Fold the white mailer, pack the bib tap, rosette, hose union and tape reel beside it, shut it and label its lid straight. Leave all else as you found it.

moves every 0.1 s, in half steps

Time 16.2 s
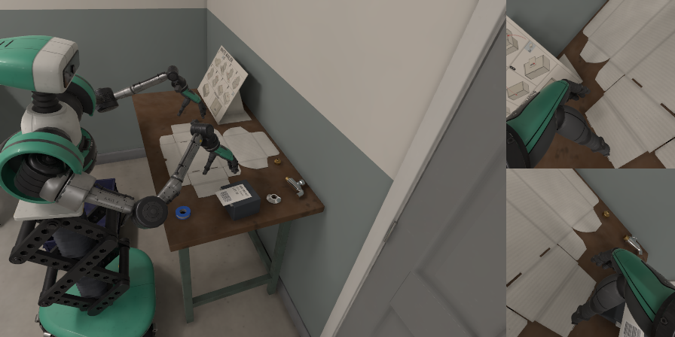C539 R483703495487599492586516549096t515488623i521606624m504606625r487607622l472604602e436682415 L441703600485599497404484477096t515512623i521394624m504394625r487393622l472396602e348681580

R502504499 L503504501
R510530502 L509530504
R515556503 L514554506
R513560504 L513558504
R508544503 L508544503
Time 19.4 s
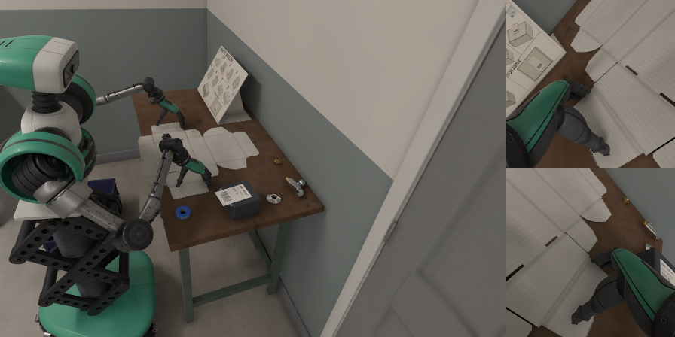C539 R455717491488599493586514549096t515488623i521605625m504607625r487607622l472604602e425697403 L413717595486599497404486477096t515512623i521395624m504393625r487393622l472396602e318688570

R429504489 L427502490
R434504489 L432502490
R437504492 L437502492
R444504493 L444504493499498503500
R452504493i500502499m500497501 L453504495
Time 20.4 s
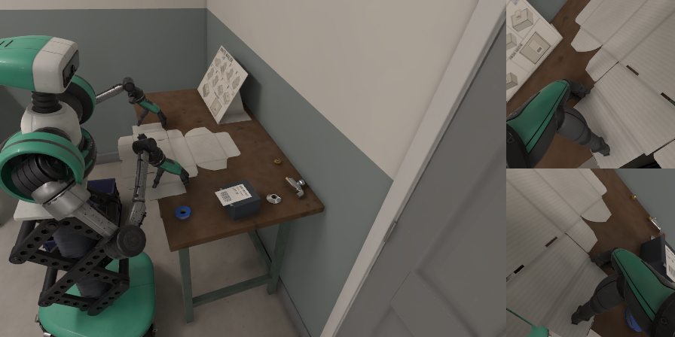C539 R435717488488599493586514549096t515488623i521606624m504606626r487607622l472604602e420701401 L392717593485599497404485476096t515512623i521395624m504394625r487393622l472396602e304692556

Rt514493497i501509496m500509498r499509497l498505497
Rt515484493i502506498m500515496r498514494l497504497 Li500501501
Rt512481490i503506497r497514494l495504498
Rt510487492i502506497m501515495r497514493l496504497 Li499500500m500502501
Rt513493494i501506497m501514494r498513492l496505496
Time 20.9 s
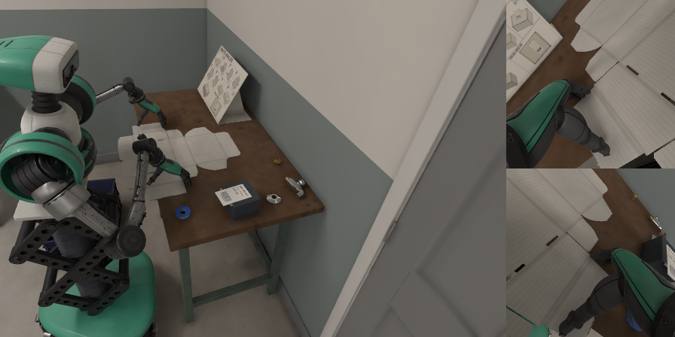C539 R435718488487599492586515549096t532470614i524613621m504622621r484624615l467610599e420701401 L392717593485599497404485476096t515512623i521395625m504395625r487393622l472396602e304692556

Rt513498496i501509495m502514493r499513491l498505496 Li500499499
Rt515498495i501507496m500514492r499512490l498505495 Lm499501500
Rt515498494i501507495m500512492r499511489l498505495 Li500500499
Rt512499495i501507495m499509494r499508492l498505495 Li500500501
Rt513499493i501508494m500506496l498507493 Li500500501m499500501
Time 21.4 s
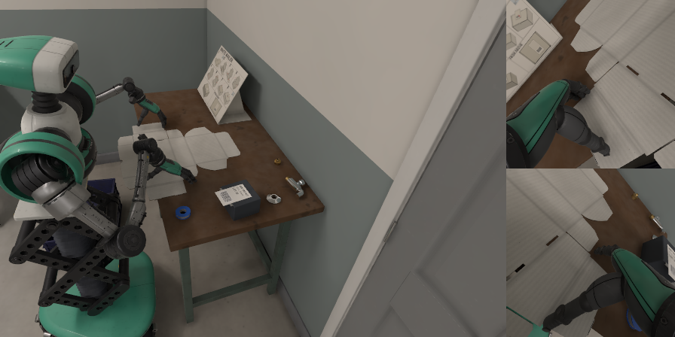C539 R435718488486599492586516549096t556470609i525625614m505643610r483643599l463618591e420701401 L392717593485599497404485476096t515512623i521395624m504395625r487393622l472396602e304692556

Rt515499492i501509493m500504497l498505494 Li500500501
Rt513501493i501508493m500504497l499503496
Rt511500492i501508492m500504497l499503496 L500504500
Rt511498490i501508492l499503496 Li500499500
Ri501508492m500503497l499503496 Lt505497501i500498499m500499499
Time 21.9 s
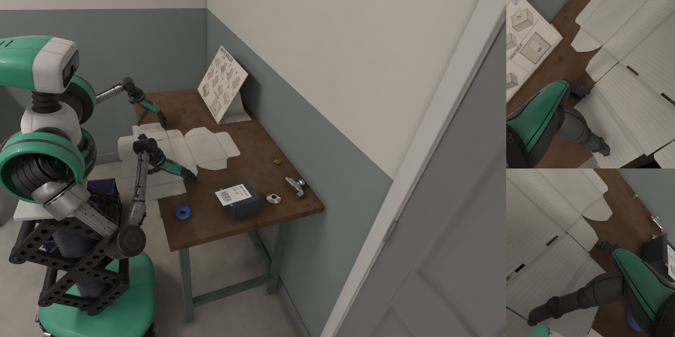C539 R435718488486599492586516549096t576472597i526639602m504650605r482645598l462624585e420701401 L392717593485599497404485476096t515512623i521395625m504395626r487393622l472396602e304692556

Rt507501495m500503497l499502497 Lt533476502i502486494m500493498r500497499
Rt508502494 Lt556446489i504472484m500475493r499488496l498496497
Rt509502493i500501499 Lt552421469i505468477m500463486r497476488l494493495
Rt509503493i500501499 Lt515413454m501467484r496473484l491487489
Rt509503492i500501499 Lt486436462m501481487l491485486
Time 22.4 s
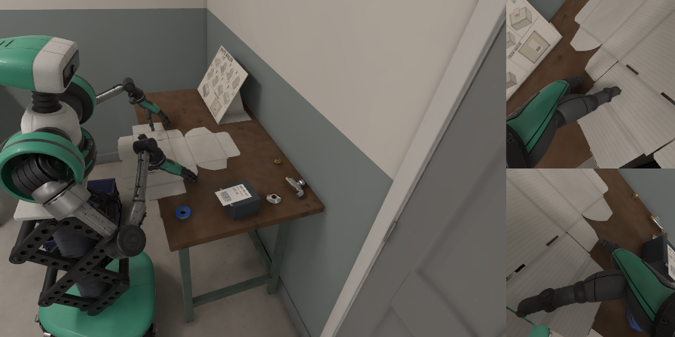C539 R435718488486599492586516549096t590475588i527644596m504653602r482645598l461624584e420701401 L392718593485599497404484476055t581431595i526364605m504358612r485370611l467390599e304692556

Rt510503489i500501498 Lt478467481i501495494m500489490r498490492l494489489
Rt510504489 Lm500493493r499492492
Rt509504488 Lt492495498i501496495r499494493l498496496
R511482486t509505489i500503496 L500486500t495498499l498495494
R527452461502500499500t507505489 L500462500
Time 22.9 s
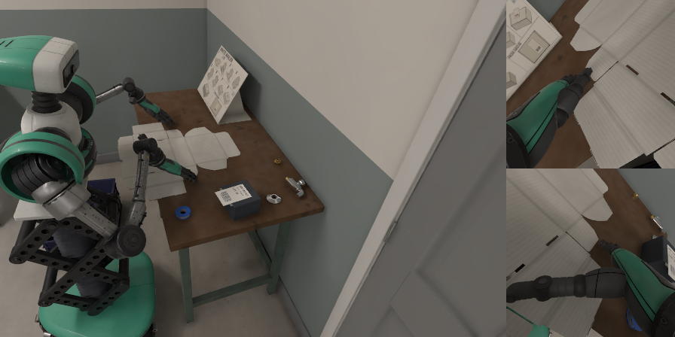C539 R435717487486599492586516549096t606483571i527643597m504653602r482645598l461625584e420701401 L392717593485599497404484476028t556397575i526361602m504347602r482356598l461380589e304692556

R542428442504500498500t506503491 L502444499t499499500i500495494
R550424431503500496500t505502490 L502436499
R553430428t504502491i500501498e519464445 L502450499
R557438423501502497500t505502487e522448430 L500474500
R559446422504502498500t505504487e514448423 L500494500i501500500
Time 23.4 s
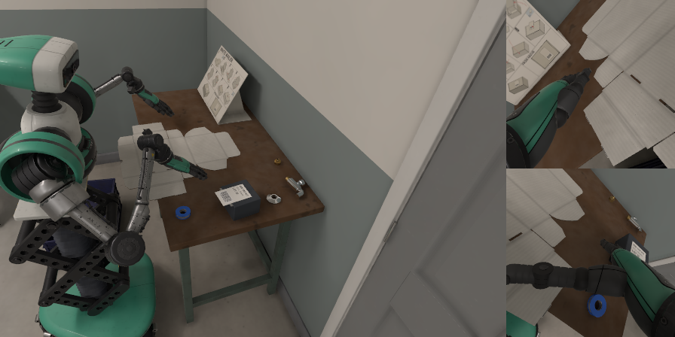C539 R448700471489599495586512549096t615490556i527644597m504653602r482645598l461625583e424693388 L393705593485599497404485476029t555396575i526359600m504346602r482355597l460379588e307689561

R563456421t504504488i500503496
R563466421504500498500t504504485l500500501
R563474421503500496500t503505486 Li500500499
R563484421503502496500t502504488i501501499l501499501
R562490423503502496500t501501492l501499502 Li500500499
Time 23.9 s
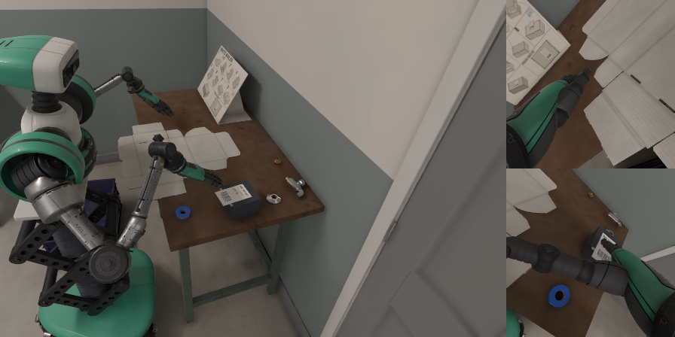C539 R463691451491600498587509549096t621500535i527646594m504653602r482645598l461625583e421685371 L392705593485599497404484476027t555396575i527362603m504346602r482355597l460379588e307690561

R564502427504502495500 Li500495494
R566514432508500494500t500500498
R570534439510502493500l500500499
R573554449512502492500l499501498 Ll501500500
R559552465507502492500l500499500 Ll501500500
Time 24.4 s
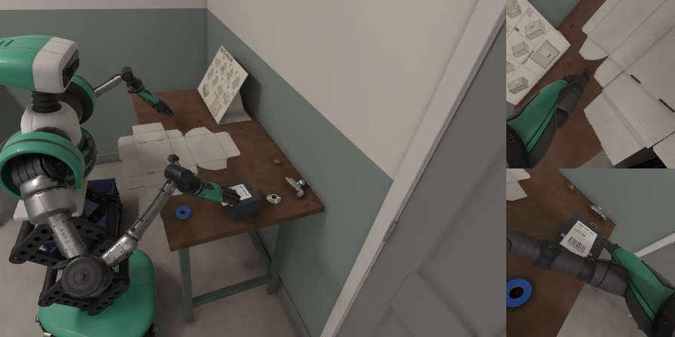C539 R481697435496600505587501548096t622501531i527646594m504653602r482645598l461624584e412682360 L392705593485599497404484476028t555396575i526360601m504346602r482355597l461379588e307690561

R531530482l500499501
R509508495501502497500 Ll499500500
Ll499497496
hold
hold
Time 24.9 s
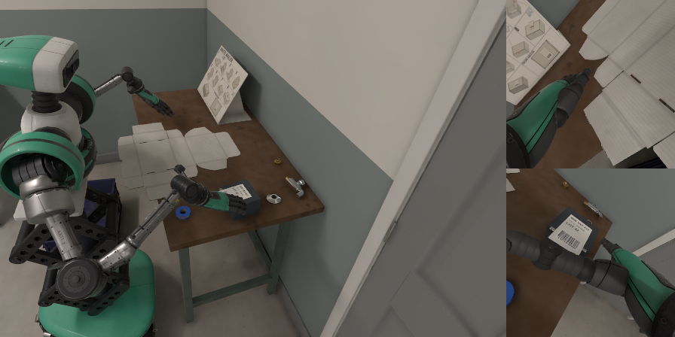C539 R485701433498600507588498548096t622501531i527646594m504653602r482645598l461623585e410683359 L392705593485599497404484476028t555396575i526359601m504346602r482355597l461379588e307690561

hold
B499500501
B497500505
B494501509
B493501510
B495501507
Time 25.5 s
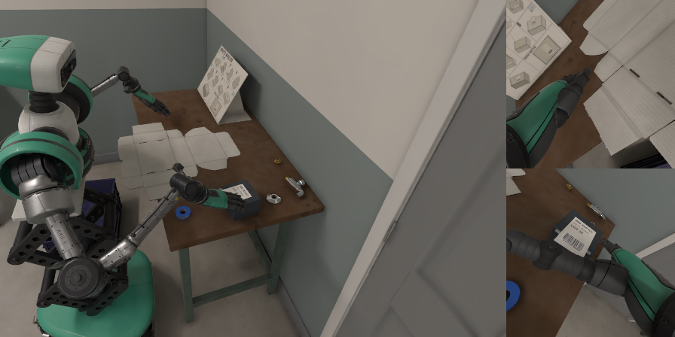C539 R484701435498600507587498549096t622501531i527646594m504653602r482645598l461623585e411683360 L388705593485599497405484474028t555396575i526359601m504346602r482355597l461379588e303690560

hold
hold
B499500501
B499500502
B498500503
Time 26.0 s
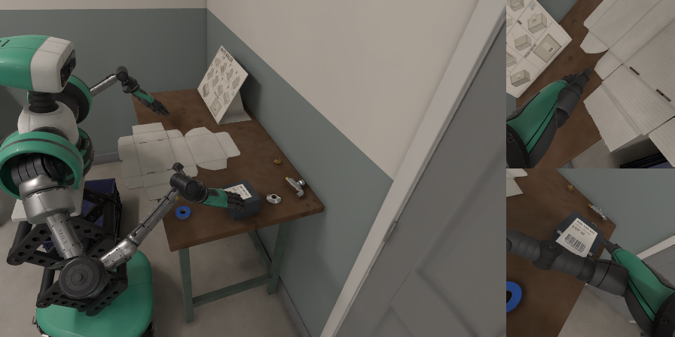C539 R483701436498600507587498550096t622501531i527646594m504653602r482645598l461623585e411683360 L386705593485599496405484474028t555396575i526359601m504346602r482355597l461379588e301690559

B498500503
B497500503
B498500504
B497500504
B497500505
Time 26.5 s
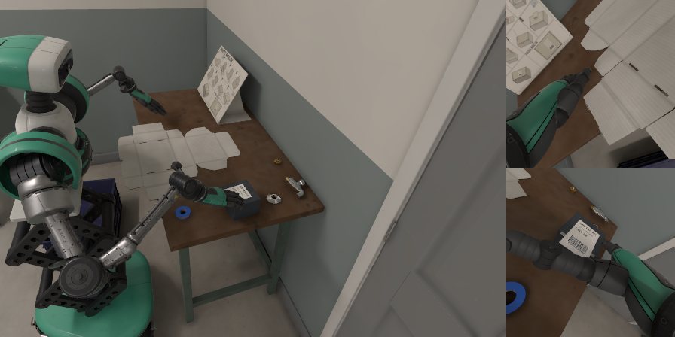C539 R482701437498600507586498551096t622501531i527646594m504653602r482645598l461623585e411683361 L383705594485599496405484472028t555396575i526359601m504346602r482355597l461379588e299690558

B496500505
B496501506
B496501507
B496501507
B495500507
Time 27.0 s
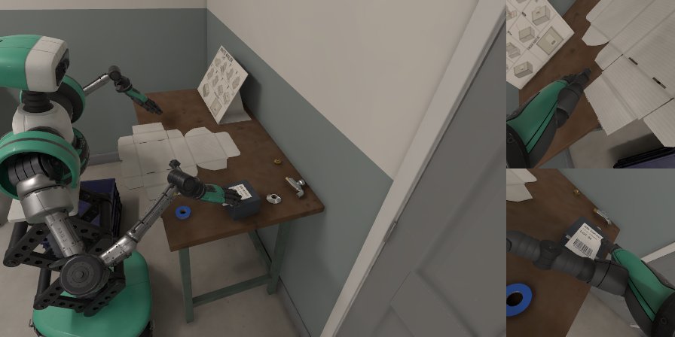C539 R480701440498600507585498553096t622501531i527646594m504653602r482645598l461623585e411683362 L378705594485599496406484470028t555396575i526359601m504346602r482355597l461379588e295690557

R500500500 B495500507
B495500508
B495500508
B494501508
B494501508
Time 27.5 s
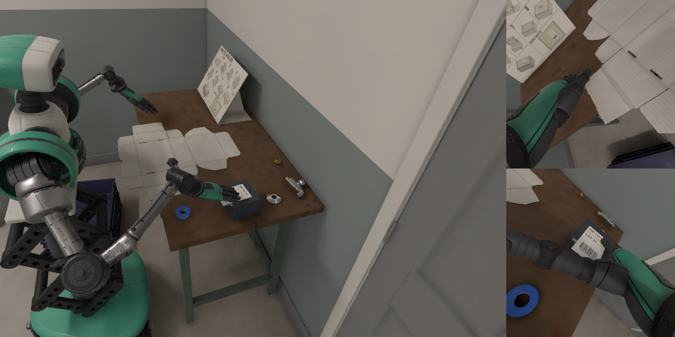C539 R478701443498600507583498555096t622501531i527646594m504653602r482645598l461623585e411683363 L372705594485599496407484468028t555396575i526359601m504346602r482355597l461379588e290690555

B494501509
B494500509
B494500509
B494500508
B494501509
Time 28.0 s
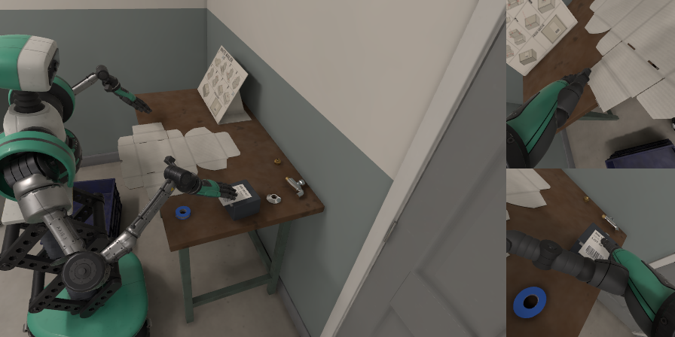C539 R476701446498600507582498558096t622501531i527646594m504653602r482645598l461623585e411683364 L365705594485599495408484465028t555396575i526359601m504346602r482355597l461379588e284690552

B494501509
B494501509
B495500508
B495500508
B495500508
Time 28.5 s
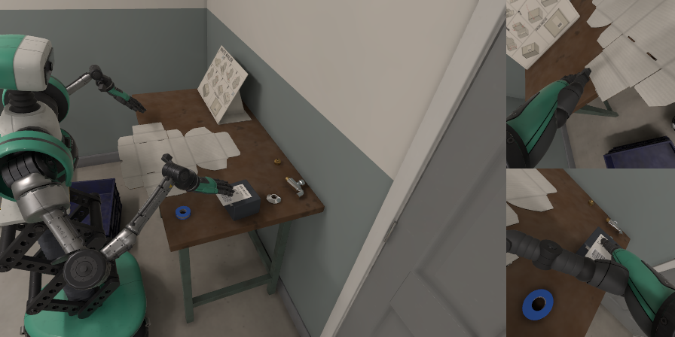C539 R473701450497600506580498560096t622501531i527646594m504653602r482645598l461623585e411683366 L358705594485599495409484462028t555396575i526359601m504346602r482355597l461379588e278690550

B494501508
B495501508
B495501507
B495500507
B495500506
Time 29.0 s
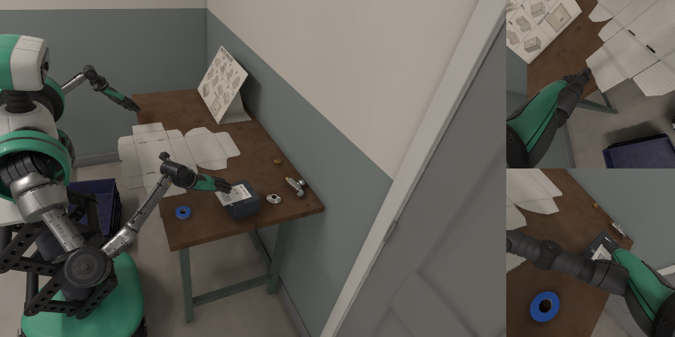C539 R471701453497600506578498562096t622501531i527646594m504653602r482645598l461623585e411683367 L352705594485599494410484460028t555396575i526359601m504346602r482355597l461379588e273690548

B496500506
B497500506
B497500506
B497501505
B497501504
